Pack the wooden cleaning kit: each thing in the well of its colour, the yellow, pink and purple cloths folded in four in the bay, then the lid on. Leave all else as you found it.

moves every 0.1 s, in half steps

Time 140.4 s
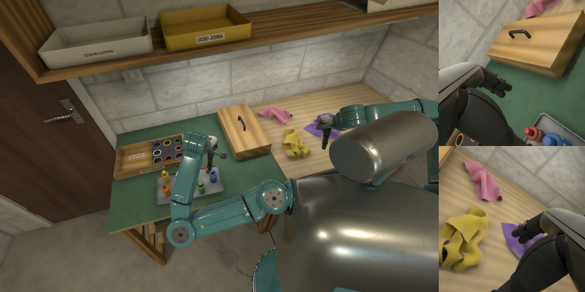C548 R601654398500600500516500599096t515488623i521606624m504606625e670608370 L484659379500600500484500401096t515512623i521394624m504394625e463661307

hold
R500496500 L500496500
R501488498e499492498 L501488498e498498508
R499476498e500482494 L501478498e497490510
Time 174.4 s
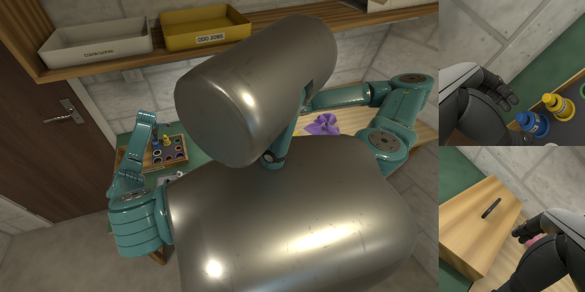C548 R551649407500600500473500596096t515488623i521606624m504606625e629585371 L412669424490599501537505407042t515482624i521425625m504425625e420630329

L561504435499496498500
L562506432499494496500
L562506432499494496500
L559504433499496496500
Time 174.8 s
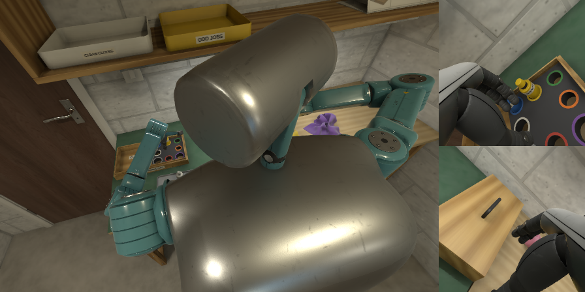C548 R551649407500600500473500596096t515488623i521606624m504606625e629585371 L425670409492600502540505409042t515482624i521425625m504425625e419638319

L561504434497496495500
L561506434497496497500e503522466
L561506434499496498500
L561506434499494498500
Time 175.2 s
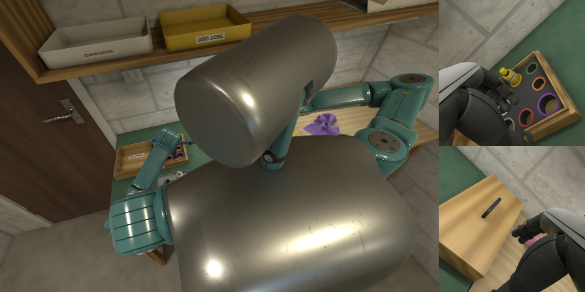C548 R551649407500600500473500596096t515488623i521606624m504606625e629585371 L439671395494600501543504410042t515482624i521425625m504425625e420643310

L562506432497494495500
L561506434497496495500
L561506434499496498500
L561504434499496498500
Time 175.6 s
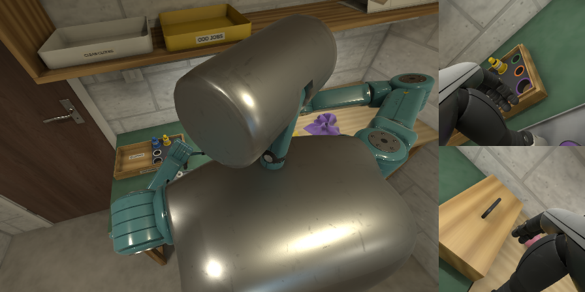C548 R551649407500600500473500596096t515488623i521606624m504606625e629585371 L452672381496600501547502412042t515482624i521425625m504425625e425649303

L561504434499494496500e523518475
L559504433
L559504433499496498500
L558506437497496497500
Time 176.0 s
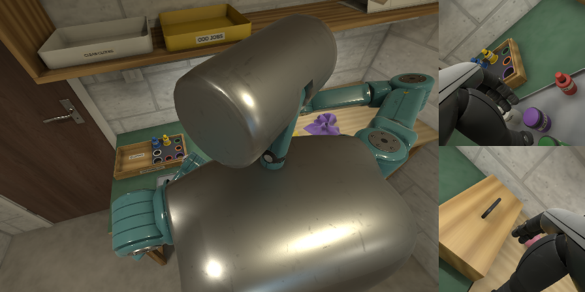C548 R551649407500600500473500596096t515488623i521606624m504606625e629585371 L465672366499600500550501413042t515482624i521425625m504425625e430653297

L544516452497496497500
L529526468
L514532485
L503532495500500500500
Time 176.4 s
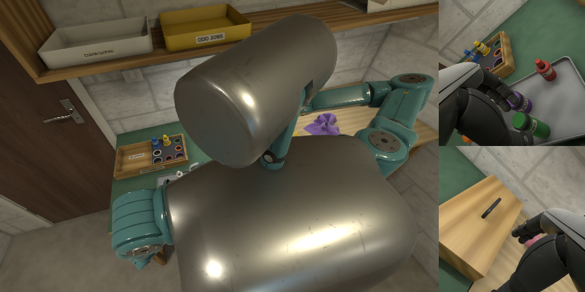C548 R551649407500600500473500596096t515488623i521606624m504606625e629585371 L471678360500600499551500414042t515482624i521425625m504425625e434655292

L500526500
L500516500
hold
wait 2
Lt500495500i500505500m500505500
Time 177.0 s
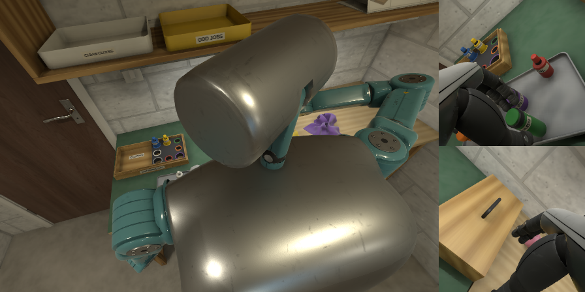C548 R551649407500600500473500596096t515488623i521606624m504606625e629585371 L471681360500600499551500414042t515482624i521425625m504425625e434655290

hold
Lt500495500i500505500m500505500
Lt500496500i500505500m500505500
Lt500497500i500505500m500505500
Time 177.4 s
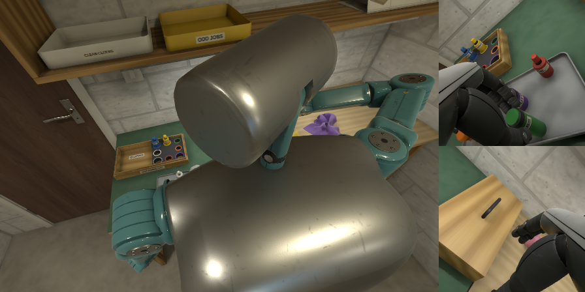C548 R551649407500600500473500596096t515488623i521606624m504606625e629585371 L471681360500600499551500414031t515476624i521431625m504431625e434655290

Lt500497500i500505500m500505500
Lt500497500i500505500m500505500
Lt500497500i500505500m500505500
Lt500496500i500505500m500505500
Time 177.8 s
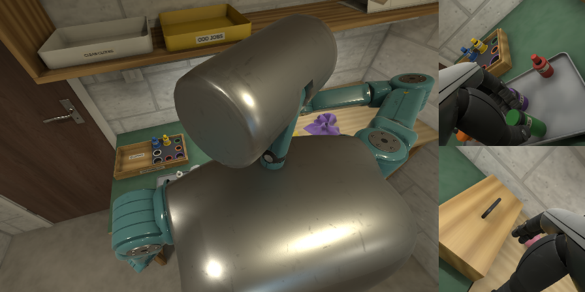C548 R551649407500600500473500596096t515488623i521606624m504606625e629585371 L471681360500600499551500414022t515474624i521437625m504437626e434655290

Lt500501500i500503500m500501500
L500502500t501495499i500503499m500501499
Lt501488497i499506498m500503498
Lt501485496i499507497m500504498
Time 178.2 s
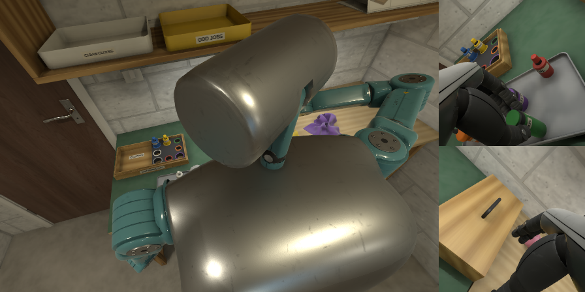C548 R551649407500600500473500596096t515488623i521606624m504606625e629585371 L471681361500600500551500414020t515473624i521439625m504438625e434655290

Lt501489498i500505498m500503499
Li500507498m500504499
hold
hold
hold
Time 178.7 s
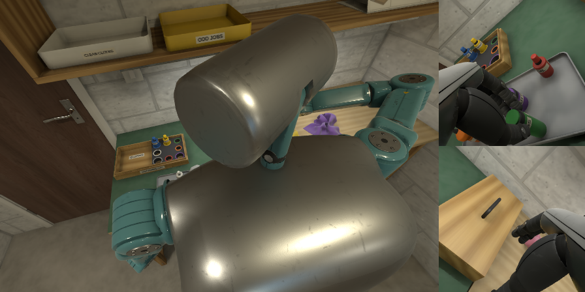C548 R551649407500600500473500596096t515488623i521606624m504606625e629585371 L471681360500600499551500414019t515472624i521439625m504438625e434655290

L499488502
L499474502
L500458508e501496527
L498450514e504496538
